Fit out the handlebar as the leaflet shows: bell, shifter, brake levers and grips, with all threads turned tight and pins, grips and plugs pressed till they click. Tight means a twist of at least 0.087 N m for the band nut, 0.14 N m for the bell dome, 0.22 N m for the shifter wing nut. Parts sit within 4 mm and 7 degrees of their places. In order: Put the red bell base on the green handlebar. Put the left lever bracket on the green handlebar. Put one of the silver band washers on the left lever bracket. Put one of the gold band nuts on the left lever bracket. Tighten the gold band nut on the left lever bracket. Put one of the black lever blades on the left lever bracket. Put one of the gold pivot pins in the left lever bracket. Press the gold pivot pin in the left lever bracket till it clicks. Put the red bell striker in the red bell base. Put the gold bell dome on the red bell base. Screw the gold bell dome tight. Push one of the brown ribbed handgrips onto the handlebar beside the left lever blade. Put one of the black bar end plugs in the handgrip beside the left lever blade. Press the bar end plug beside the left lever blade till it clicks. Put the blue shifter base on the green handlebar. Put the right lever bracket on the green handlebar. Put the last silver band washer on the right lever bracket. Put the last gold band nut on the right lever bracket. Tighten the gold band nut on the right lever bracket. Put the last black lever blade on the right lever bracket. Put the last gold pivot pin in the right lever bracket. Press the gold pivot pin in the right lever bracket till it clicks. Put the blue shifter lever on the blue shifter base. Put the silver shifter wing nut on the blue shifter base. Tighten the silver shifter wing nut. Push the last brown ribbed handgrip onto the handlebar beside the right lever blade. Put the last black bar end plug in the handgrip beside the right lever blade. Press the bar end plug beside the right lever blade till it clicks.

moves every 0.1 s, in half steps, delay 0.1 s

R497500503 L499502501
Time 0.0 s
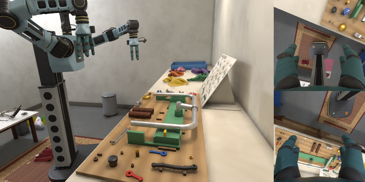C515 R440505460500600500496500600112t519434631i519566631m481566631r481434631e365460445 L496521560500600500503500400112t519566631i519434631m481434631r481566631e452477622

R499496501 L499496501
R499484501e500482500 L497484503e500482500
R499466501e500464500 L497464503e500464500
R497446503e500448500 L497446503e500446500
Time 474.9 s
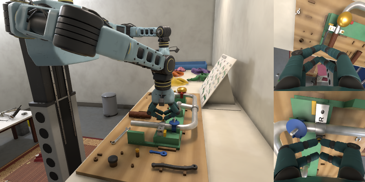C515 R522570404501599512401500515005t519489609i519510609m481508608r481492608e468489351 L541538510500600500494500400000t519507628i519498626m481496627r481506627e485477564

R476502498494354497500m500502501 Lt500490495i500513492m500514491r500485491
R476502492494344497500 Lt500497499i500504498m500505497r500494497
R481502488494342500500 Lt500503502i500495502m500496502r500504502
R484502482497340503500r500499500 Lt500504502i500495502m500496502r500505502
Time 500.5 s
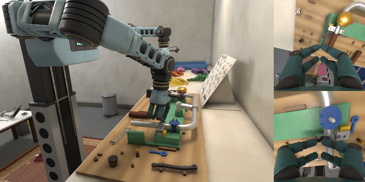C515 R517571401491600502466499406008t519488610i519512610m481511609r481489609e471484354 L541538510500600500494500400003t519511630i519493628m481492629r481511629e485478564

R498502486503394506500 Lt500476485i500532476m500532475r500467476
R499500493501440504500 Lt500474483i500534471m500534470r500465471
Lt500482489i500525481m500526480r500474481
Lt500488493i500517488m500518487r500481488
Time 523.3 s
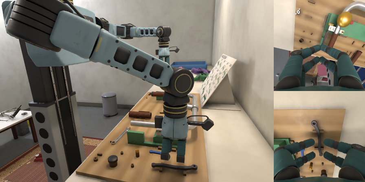C515 R522576351500600500469500405018t519483609i519517609m481517610r481483609e456485338 L541538510500600500494500400000t519509628i519496626m481494627r481508627e485478564

Lt500496499i500505499m500504498r500496498
R497508503 Lt500482490i500523485m500523485r500477485
R496518504 Lt500473482i500535471m500535471r500464471
R494530505500502500500 Lt500479486i500529477m500528477r500471478
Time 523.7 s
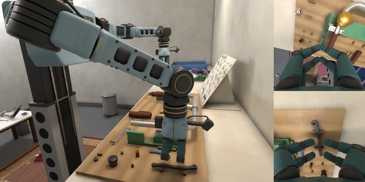C515 R522576351500600500469500405018t519483609i519517609m481517610r481483609e456485338 L541538510500600500494500400000t519507628i519497626m481496626r481506626e485478564

R493542507 Lt500485491i500521485m500520486r500479486
R493544507 Lt500491496i500513493m500512493r500487493
R494542505e504518510 Lt500498499i500504498m500503498r500496498
R496534504 Lt500504502i500495503m500494503r500506503
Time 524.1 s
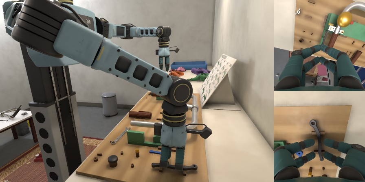C515 R521583351500600500468500405018t519483609i519517609m481517610r481483609e457487339 L541538510500600500494500400000t519507628i519497626m481496626r481506626e485478564

R497524503 Lt500504502i500495503r500505503
Li500496502r500504502
Lt500491496i500511494m500512494r500488494
R497502503 Lt500479488i500528480m500529481r500471481
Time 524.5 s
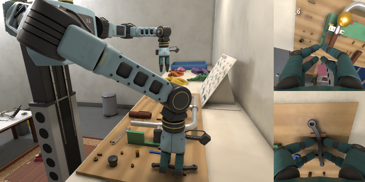C515 R521586352500600500468500405018t519483609i519517609m481517610r481483609e458489340 L541538510500600500494500400002t519511630i519493629m481491629r481510629e485477564

Lt500473481i500535469m500537469r500463470
Lt500480486i500528477m500529477r500471478
Lt500486491i500520485m500521485r500478485
Lt500492496i500512492m500513492r500486492
Lt500498500i500503499m500504498r500495498
Rt500505500i500495500m500494500r500505500 Lt500504502i500494503m500495502r500505502
Lt500504502i500494503r500505502
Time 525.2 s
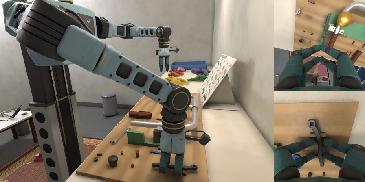C515 R521586352500600500468500405018t519483609i519517609m481517610r481483609e458489340 L541538510500600500494500400000t519508628i519497626m481495627r481506627e485477564

Rt500505500i500495500r500505500
Rt500505500i500495500m500494500r500505500 Lt500492496i500511494m500512494r500488494
Rt500505500i500495500m500494500r500505500 Lt500479488i500528480m500528481r500471481
Rt500501499i500498499m500498499r500501499 Lt500473482i500536469m500535470r500464470
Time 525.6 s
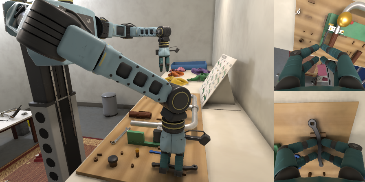C515 R521586352500600500468500405007t519489610i519511610m481511610r481488610e458489340 L541538510500600500494500400000t519510629i519494628m481494627r481508628e485477564

Rt500503496i500494495m500495495r500506495 Lt500479487i500528478m500528478r500471478
Rt500506494i500490491m500490491r500510491 Lt500485492i500520486m500521485r500479485
Rt500508494i500488490m500489490r500512491 Lt500491496i500512493m500513492r500487492
Rt500507495i500489492r500511492 Lt500498500i500503499m500504498r500496498
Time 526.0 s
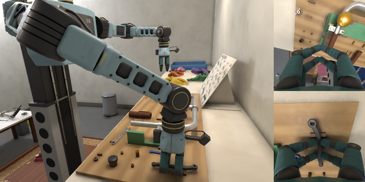C515 R521586352500600500468500405004t519490608i519510609m481510609r481489609e458489340 L541538510500600500494500400000t519507628i519498625m481496626r481506627e485477564

Rm500490492 Lt500504502i500494503m500494502r500505502
Lm500495503
Lm500496502r500504502
Lt500491496i500511494m500512494r500489494
